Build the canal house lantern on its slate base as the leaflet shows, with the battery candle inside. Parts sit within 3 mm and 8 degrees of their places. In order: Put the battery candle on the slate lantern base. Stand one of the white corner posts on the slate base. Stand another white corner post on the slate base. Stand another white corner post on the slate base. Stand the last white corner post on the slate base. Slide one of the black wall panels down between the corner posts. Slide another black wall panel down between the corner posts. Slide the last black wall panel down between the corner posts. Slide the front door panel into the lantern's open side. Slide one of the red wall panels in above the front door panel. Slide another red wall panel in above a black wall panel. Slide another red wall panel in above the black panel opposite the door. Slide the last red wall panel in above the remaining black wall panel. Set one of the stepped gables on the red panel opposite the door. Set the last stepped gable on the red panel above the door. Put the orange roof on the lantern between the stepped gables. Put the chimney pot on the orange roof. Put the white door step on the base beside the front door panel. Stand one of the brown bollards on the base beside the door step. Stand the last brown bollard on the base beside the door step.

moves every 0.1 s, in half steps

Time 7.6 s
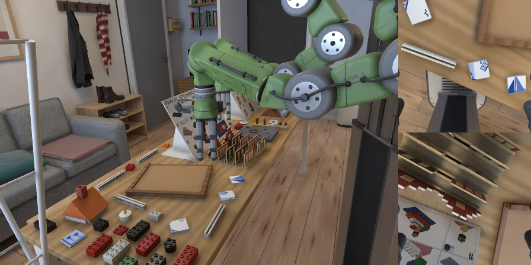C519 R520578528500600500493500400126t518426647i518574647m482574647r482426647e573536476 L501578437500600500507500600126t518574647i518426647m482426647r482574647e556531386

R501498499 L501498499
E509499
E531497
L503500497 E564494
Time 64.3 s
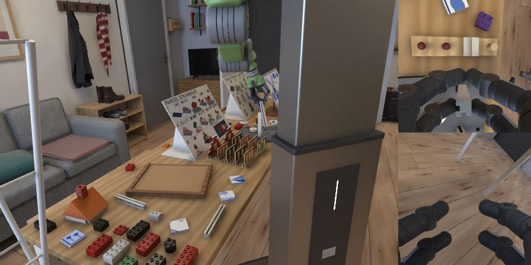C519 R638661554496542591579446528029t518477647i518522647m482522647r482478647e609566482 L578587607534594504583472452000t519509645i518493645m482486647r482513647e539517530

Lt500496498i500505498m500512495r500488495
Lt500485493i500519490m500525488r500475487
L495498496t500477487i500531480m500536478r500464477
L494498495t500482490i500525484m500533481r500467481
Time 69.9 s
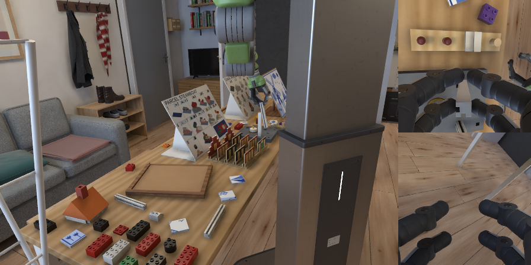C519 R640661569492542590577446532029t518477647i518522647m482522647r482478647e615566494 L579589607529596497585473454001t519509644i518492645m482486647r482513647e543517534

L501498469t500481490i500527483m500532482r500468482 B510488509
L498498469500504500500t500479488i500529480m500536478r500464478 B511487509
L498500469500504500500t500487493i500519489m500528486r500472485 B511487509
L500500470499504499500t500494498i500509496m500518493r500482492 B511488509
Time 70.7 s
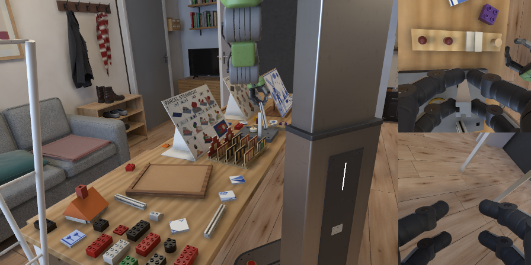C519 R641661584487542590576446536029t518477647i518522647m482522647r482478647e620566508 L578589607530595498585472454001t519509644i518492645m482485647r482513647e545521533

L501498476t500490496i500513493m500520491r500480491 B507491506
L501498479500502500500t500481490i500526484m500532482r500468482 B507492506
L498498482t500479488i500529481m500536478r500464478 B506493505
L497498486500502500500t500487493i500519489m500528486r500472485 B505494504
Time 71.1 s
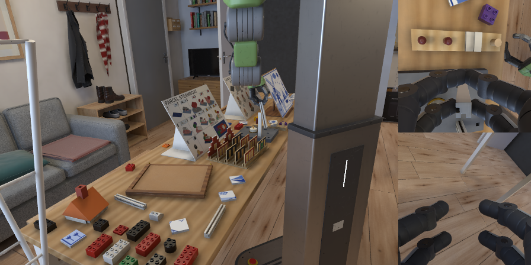C519 R641661588486542590575446538029t518477647i518522647m482522647r482478647e621566513 L578589607530595498585473454000t519505643i518495643m482487646r482512646e546522533

L499500487t500495498i500509496m500518493r500482492 B504495503
L500498489t500502501i500499501m500508497r500492497 B503496503
Lt500504501i500496502m500505498r500495498
Lm500506498r500495498
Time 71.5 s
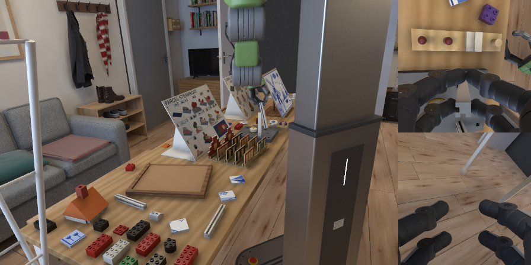C519 R641661590485542589575446538029t518477647i518522647m482522647r482478647e622566515 L578589607530595498585473454000t519509644i518493645m482485647r482513647e546523533

hold
Lt500490496i500513493m500520491r500480491
Lt500481490i500526484m500532482r500468482
Lt500479488i500529480m500536478r500464477
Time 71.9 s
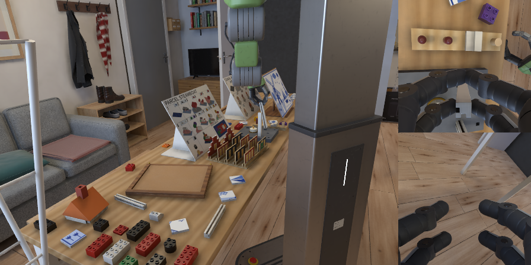C519 R641661590485542590575446538029t518477647i518522647m482522647r482478647e622566515 L578589607530595498585473454000t519505643i518495643m482487646r482512646e546523533

Lt500487493i500519489m500528486r500472485
Lt500495498i500509496m500518493r500482492
Lt500502501i500499501m500509497r500492497
Lt500504501i500496502m500505498r500495498
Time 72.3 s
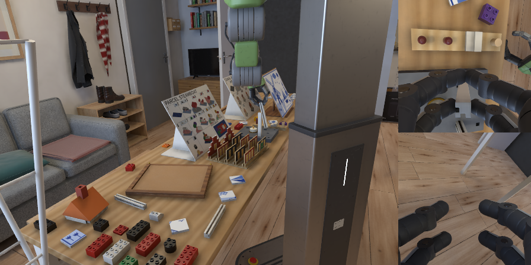C519 R641661590485542590575446538029t518477647i518522647m482522647r482478647e622566515 L578589607530595498585473454000t519507644i518494644m482486647r482513646e546523533

Lm500506498r500495498
hold
Lt500493498i500509496m500516494r500484494
Lt500483492i500523487m500529485r500471485
Lt500478488i500530480m500536478r500464478
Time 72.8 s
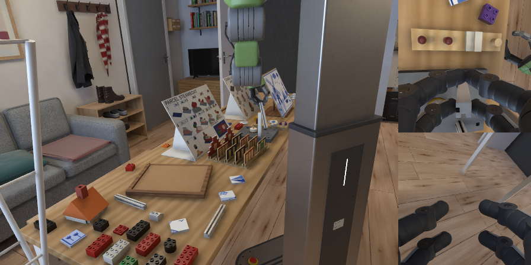C519 R641661590485542589575446538029t518477647i518522647m482522647r482478647e622566515 L578589607530595498585473454000t519506643i518495644m482486646r482512646e546523533

Lt500485491i500522486m500530483r500470483
Lt500492496i500513493m500521490r500479490
Lt500499500i500503499m500511496r500489496
Lt500504502i500497502m500505499r500495499
Lt500504501i500497502r500495498
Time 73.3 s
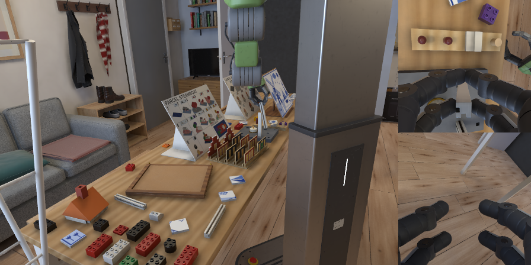C519 R641661590485542590575446538029t518477647i518522647m482522647r482478647e622566515 L578589607530595498585473454000t519507644i518494644m482486647r482513647e546523533

hold
Lt500493497i500509495m500516493r500484493
Lt500483491i500523486m500529484r500471484
Lt500478488i500530480m500537478r500464478
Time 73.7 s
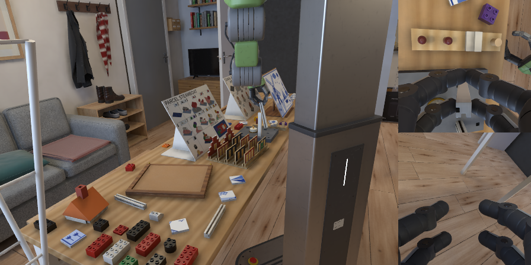C519 R641661590485542590575446538029t518477647i518522647m482522647r482478647e622566515 L578589607530595498585473454000t519506643i518495644m482486646r482512646e546523533

Lt500484492i500522487m500530484r500470483
Lt500492496i500513494m500521491r500479490
Lt500499499i500503499m500511496r500488495
Lt500504501i500497501m500505498r500495498
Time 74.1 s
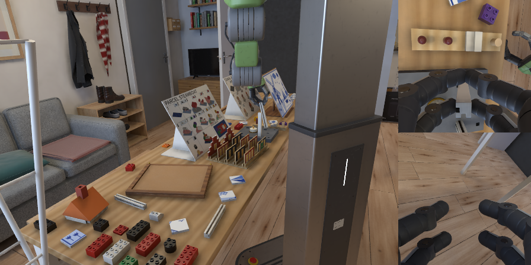C519 R641661590485542590575446538029t518477647i518522647m482522647r482478647e622566515 L578589607530595498585473454000t519507644i518494644m482486647r482513646e546523533

Li500497501m500505498
Lr500494498
Lt500493497i500509496m500516494r500484493
Lt500483492i500523487m500529485r500471485
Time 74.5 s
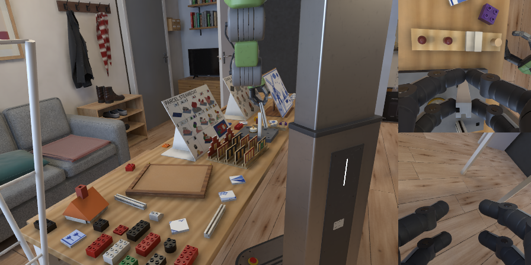C519 R641661590485542590575446538029t518477647i518522647m482522647r482478647e622566515 L578589607530595498585473454000t519507644i518494644m482486646r482513646e546523533

Lt500478487i500529480m500537478r500464477
L501500499496500501500t500485491i500522486m500530483r500470483
L501500499493502504500t500492496i500513493m500521490r500479490
L503500500491502506500t500500499i500503499m500511496r500488496
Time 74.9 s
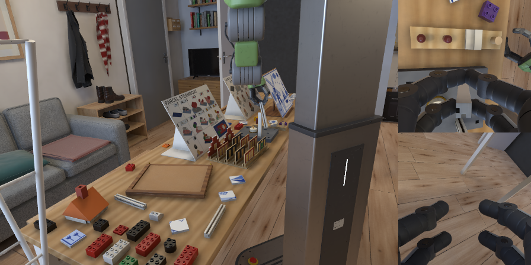C519 R641661590485542590575446538029t518477647i518522647m482522647r482478647e622566515 L578590607528596494585473455000t519506643i518495643m482487646r482512646e547522535

L503502500491502506500t500504501i500496502m500505498r500495498
L503502500490502504500t500504501i500496502m500505498
L501502499490502504500r500494498
L501500499491502506500t500493498i500509496m500516494r500484494
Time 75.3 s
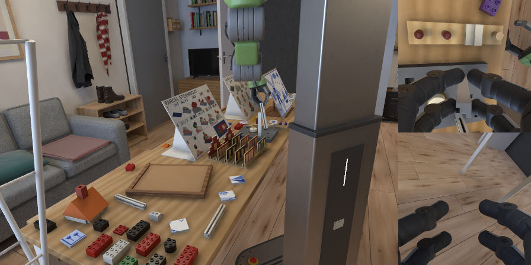C519 R641661590485542589575446538029t518477647i518522647m482522647r482478647e622566515 L579590607524596487585472455002t519510644i518492645m482486647r482513647e549521540

L503502500491502506500t500483492i500523486m500529485r500471485
L501504499493502504500t500477488i500530480m500537478r500464478e507504518
L499508499t500485491i500522486m500530483r500470483
Re500502500 L497508500t500492496i500513494m500521491r500479490e500518503
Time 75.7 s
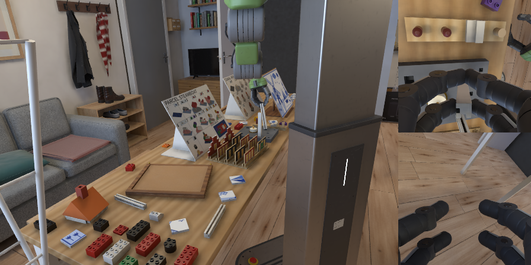C519 R641661590485542589575446538029t518477647i518522647m482522647r482478647e622566514 L579592608522596482585473456000t519505643i518495643m482487646r482512646e550521544

L497504503t500500499i500503499m500511496r500488495
L496504504t500504502i500496502m500505499r500495499
L496500507t500504501r500495498
L497498503504500501500m500506498r500494498
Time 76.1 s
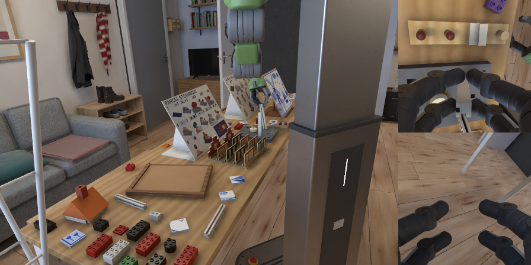C519 R641661590485542589575446538029t518477647i518522647m482522647r482478647e622566514 L579593609522596483585473456001t519509645i518492645m482486647r482513647e550522545

L500498497507500501500t500493497i500509496m500516493r500484493
L504496484514500503500t500483491i500523486m500529484r500471484
L506492475521500504500t500477487i500530479m500537477r500463477
L507492468527500507500t500484491i500522486m500530483r500470483
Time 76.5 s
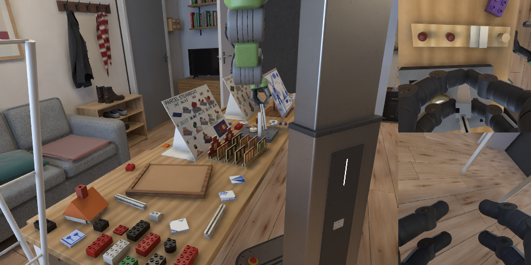C519 R641661590485542589575446538029t518477647i518522647m482522647r482478647e622566514 L580592607519598495586481453000t519505643i518495643m482487646r482512646e550527537

L509492466528500509500t500492496i500513494m500521490r500479490
L509494466528500509500t500499500i500503500m500512496r500489496
L509498466527500507500t500504501i500496502m500505498r500495498
L507502468524500507500
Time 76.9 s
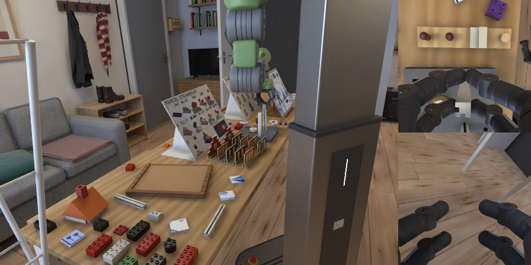C519 R641661590485542590575446538029t518477647i518522647m482522647r482478647e622566514 L582591600513598516587496451000t519508644i518493645m482485647r482513647e549535519

L506506472521500507500m500506498r500494498
L503508480514500506500t500493497i500509495m500516493r500484493
L503508489t500483492i500523487m500529485r500472485
L501508496503500500500t500478488i500530480m500537478r500464478
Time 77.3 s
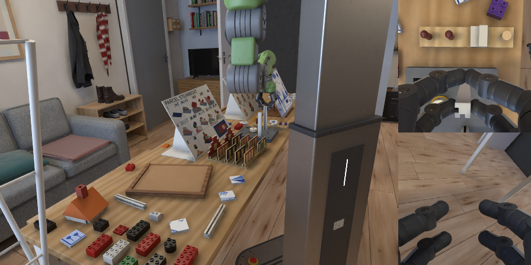C519 R641661590485542590575446538029t518477647i518522647m482522647r482478647e622566514 L582593597510597524587504451000t519505643i518495643m482486646r482512646e549540511

L499510499t500485492i500522487m500531484r500470484
L499506499500500500500t500492496i500513493m500521490r500479490
Lt500499500i500503499m500512496r500489496
Lt500504502i500497502m500505499r500495499
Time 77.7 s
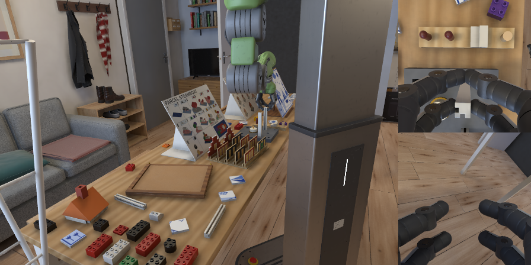C519 R641661590485542590575446538029t518477647i518522647m482522647r482478647e622566514 L582594597510596524587504451000t519506644i518494644m482486647r482512646e549540510

Lt500504501i500497502m500506498
Li500498501m500506498
Lt500492496i500511494m500518492r500483492
Lt500490496i500513494m500519492r500482492
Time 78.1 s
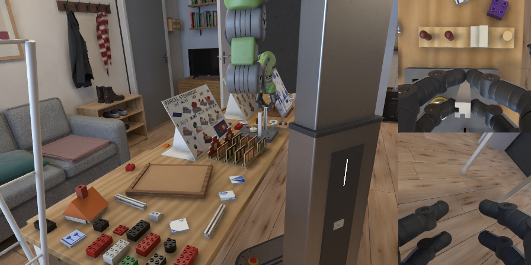C519 R641661590485542590575446538029t518477647i518522647m482522647r482478647e622566514 L582594597510596524587504451000t519507644i518495644m482486647r482512646e549540510

Lt500500499i500502498m500510495r500491495
Lt500513502i500487502m500498499r500504499
Lt500519502i500480503m500492500r500509500
Lt500515502i500482503m500491500r500510501
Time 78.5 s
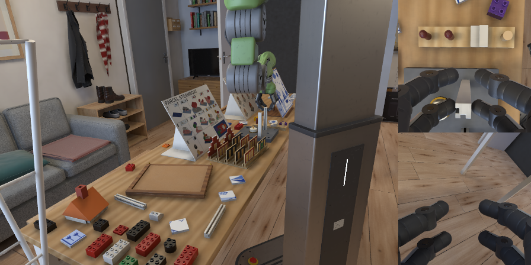C519 R641661590485542590575446538029t518477647i518522647m482522647r482478647e622566514 L582594597510597524587504451022t519521646i518482646m482482646r482517646e549541510

Lt500507501i500490502m500493501
Lm500497501r500503501
hold
Lt500499500i500501500m500501500
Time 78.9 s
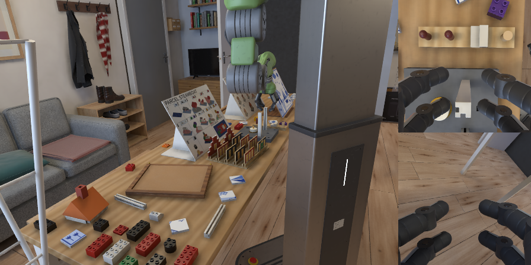C519 R641661590485542590575446538029t518477647i518522647m482522647r482478647e622566514 L582594597510596524587504451032t519524646i518476647m482477647r482522647e549541510

hold
hold
hold
Lt500499501i500501500
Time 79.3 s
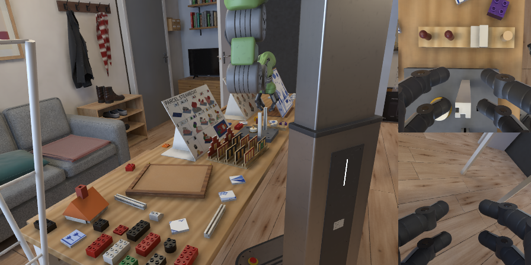C519 R641661590485542590575446538029t518477647i518522647m482522647r482478647e622566514 L582594597510596524587504451030t519523646i518477647m482478647r482522647e549541510

hold
L499494496
L499482493t500499500
L496466490
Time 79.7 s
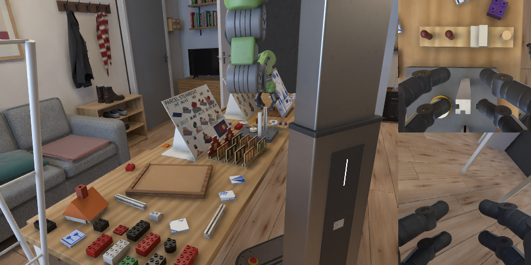C519 R641661590485542589575446538029t518477647i518522647m482522647r482478647e622566514 L582591597510596525587504451028t519522647i518478647m482478647r482522647e548540510

L492454491e497490497
L482446498e497492506
L460440514500498500500e493488518
L439432529500496500500e489484531
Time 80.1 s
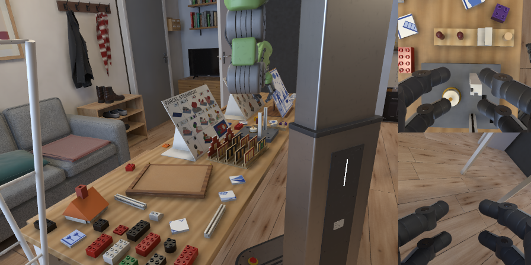C519 R641661590485542590575446538029t518477647i518522647m482522647r482478647e621566514 L576579598510596525587504451028t519522647i518478647m482478647r482522647e547538511

L412426536499492501500e480476537
L391428535499488501500e473476538
L380434526500484500500e466476531
L373442516499482501500e462474524
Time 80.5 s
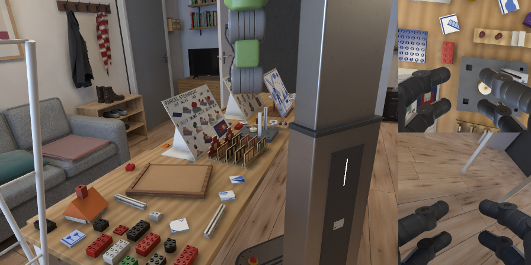C519 R641661590485542589575446538029t518477647i518522647m482522647r482478647e621566514 L552565606508597525592503460028t519522647i518478647m482478647r482522647e542533518

L368448506499478501500e457478520
L364458499499476501500e455486517
L363466492499476501500e453486510
L363470484499476501500e452484503
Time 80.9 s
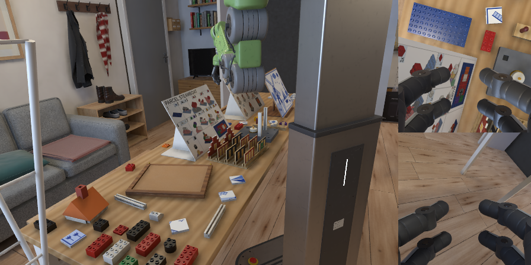C519 R641661590485542590575446538029t518477647i518522647m482522647r482478647e622566514 L523556605503597525597503476028t519522647i518478647m482478647r482522647e532529521

L363474472499476501500e452486497
L366480464499476501500
L367484457500474500500
L367488451500472500500
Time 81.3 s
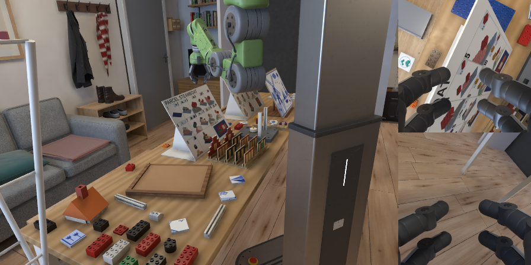C519 R641661590485542590575446538029t518477647i518522647m482522647r482478647e622566515 L493552598499597524600502495028t519522647i518478647m482478647r482522647e521526519

L370492443499474501500e453504487
L374494436499474501500e453510484
L379500429499472501500e456506479
L384502423499472501500e459502473
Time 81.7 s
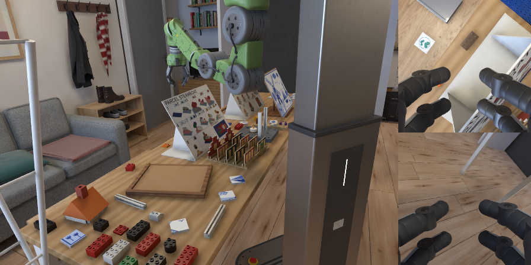C519 R641661590485542590575445538029t518477647i518522647m482522647r482478647e621566514 L466552584495597523599502515028t519522647i518478647m482478647r482522647e511526515

L389506416500474500500e461506472
L393508409500474500500e461506469
L397510405499472501500
L403514399499472501500
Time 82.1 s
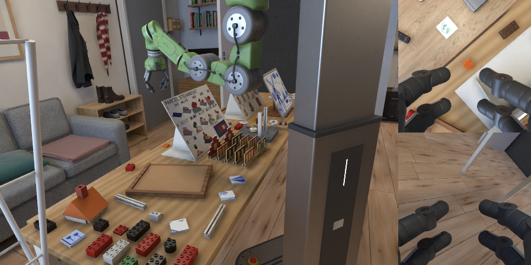C519 R641661590485542590575445538029t518477647i518522647m482522647r482478647e621566514 L442554564491597521594501534028t519522647i518478647m482478647r482522647e503527508

L410518395500474500500
L417522388500474500500
L423524385499472501500
L430528381499472501500
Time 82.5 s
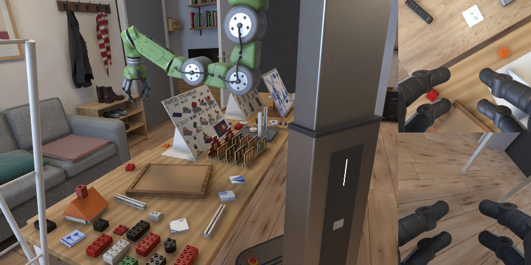C519 R641661590485542590575445538029t518477647i518522647m482522647r482478647e621566514 L424559540488597519585500553028t519522647i518478647m482478647r482522647e496529499

L438530378499474501500
L446534377500474503500
L454538374501474501500
L461542373500474500500
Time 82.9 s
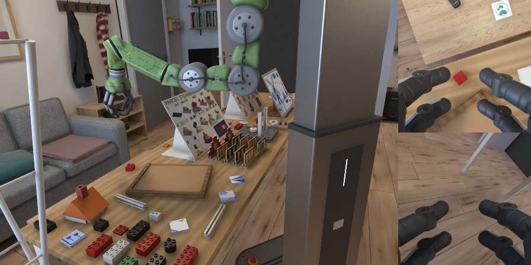C519 R641661590485542590575445538029t518477647i518522647m482522647r482478647e621566514 L412568513484597518573499568028t519522647i518478647m482478647r482522647e493533489

L471548371499476501500
L479556371499476501500
L489562375499476501500
L498566378500478503500
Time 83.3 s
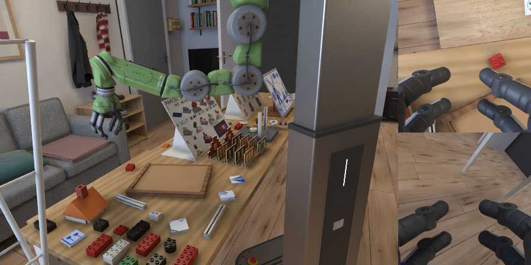C519 R641661590485542590575445538029t518477647i518522647m482522647r482478647e621566514 L408580485482597514560499580028t519522647i518478647m482478647r482522647e493539479

L508574383500482503500
L518582387499484501500
L526588395499486501500
L533592411499488501500
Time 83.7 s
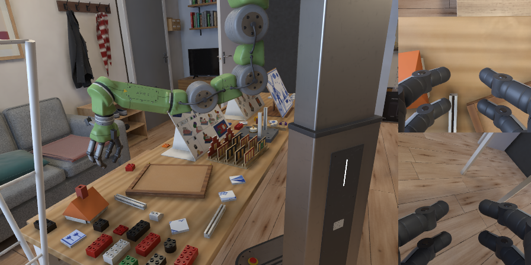C519 R641661590485542590575445538029t518477647i518522647m482522647r482478647e621566514 L411599461480597513550499586028t519522647i518478647m482478647r482522647e498547471

L534584432
L530570456
L516548479499498501500
L506532494
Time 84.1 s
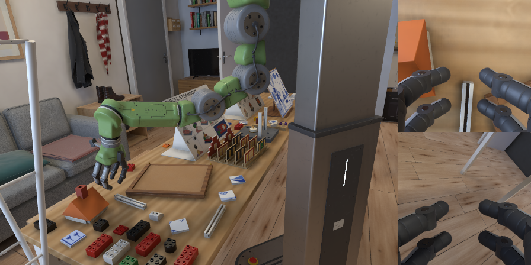C519 R641661590485542590575445538029t518477647i518522647m482522647r482478647e621566514 L416612453479597512548500588028t519522647i518478647m482478647r482522647e503553468

hold
L501502501
L501498501500500500500
hold
L501500501499500499500
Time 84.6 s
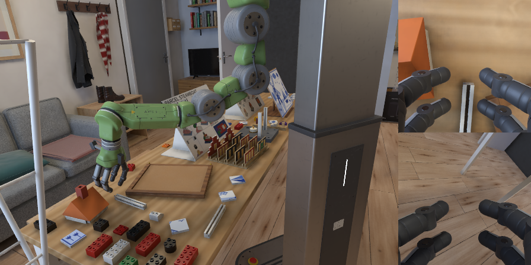C519 R641661590485542590575445538029t518477647i518522647m482522647r482478647e621566514 L416614453479597512548500588028t519522647i518478647m482478647r482522647e503554468

L500512503497502494500
L500524506494504489500
L499530510489506483500
L499532510487506482500
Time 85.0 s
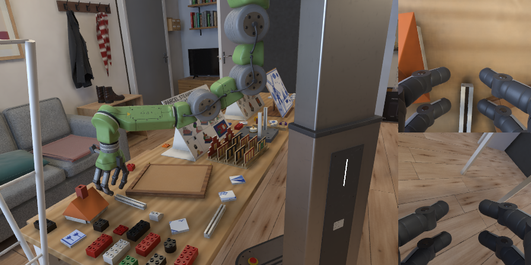C519 R641661590485542590575445538029t518477647i518522647m482522647r482478647e621566514 L416619454487599508551500586028t519522647i518478647m482478647r482522647e498553469

L499530507492504486500
L501526504496502493500
L501520501
L503516500
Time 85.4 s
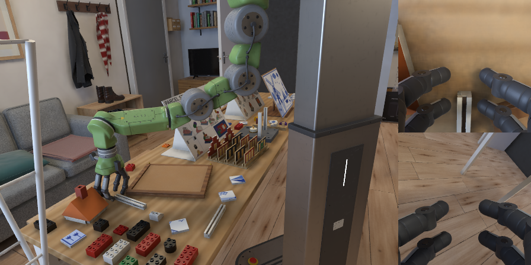C519 R641661590485542590575445538029t518477647i518522647m482522647r482478647e621566514 L415625455494600504552500585028t519522647i518478647m482478647r482522647e494553469

hold
hold
Lt500498500i500502500m500501500r500499500
Lt500494500i500506500m500505500r500495500
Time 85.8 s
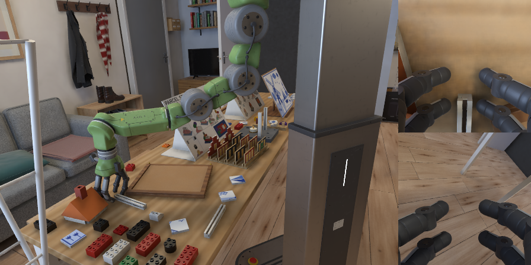C519 R641661590485542590575445538029t518477647i518522647m482522647r482478647e621566514 L415625455494600504552500585026t519521647i518479647m482478647r482521646e493553469

hold
Lt500494500i500506500m500505500r500495500
Lt500494500i500506500m500505500r500495500
Lt500494500i500506500m500505500r500495500
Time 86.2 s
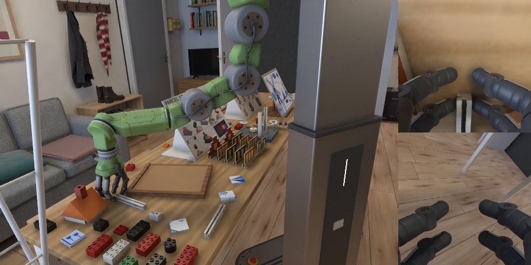C519 R641661590485542590575445538029t518477647i518522647m482522647r482478647e621566514 L415626455494600504552500585011t519513647i518486647m482484647r482516647e494553469

Lt500494500i500506500m500505500r500495500
Lt500494500i500506500m500501500r500499500
Lt500494500i500506500
Li500506499r500500499
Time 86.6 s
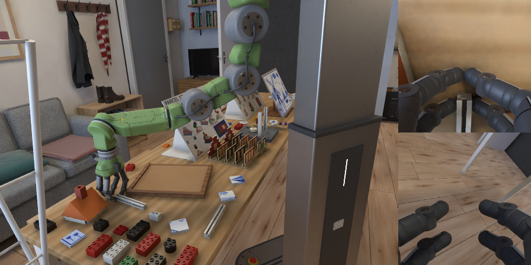C519 R641661590485542590575445538029t518477647i518522647m482522647r482478647e621566514 L415626455494600504552500585000t519506647i518492647m482485647r482515647e494553469

Lt500499499i500502499m500504499r500496499
hold
hold
Li500501499
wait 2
L501494499497500497500
L500484497494500491500
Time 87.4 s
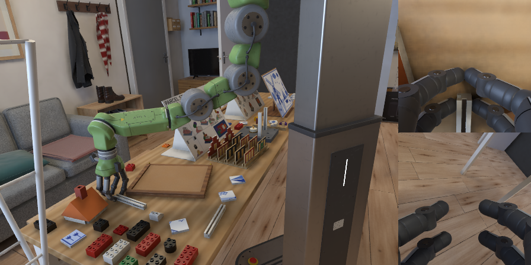C519 R641661590485542590575445538029t518477647i518522647m482522647r482478647e621566514 L416625455495600503552500585000t519506646i518492646m482485647r482514647e493553469

L503462494489500480500
L510442493480500469500
L520432489478500463500
L530432485476500462500
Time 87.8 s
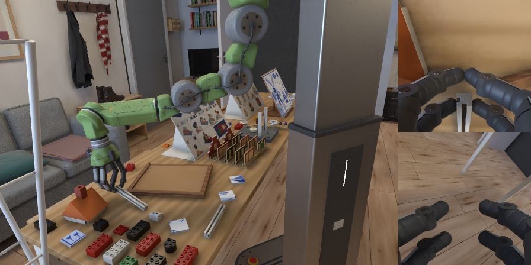C519 R641661590485542590575445538029t518477647i518522647m482522647r482478647e621566514 L418615453515598491552500585000t519506646i518492646m482486647r482515647e484544471

L530446485480500469500
L523464486487500479500
L514482492493500487500
hold
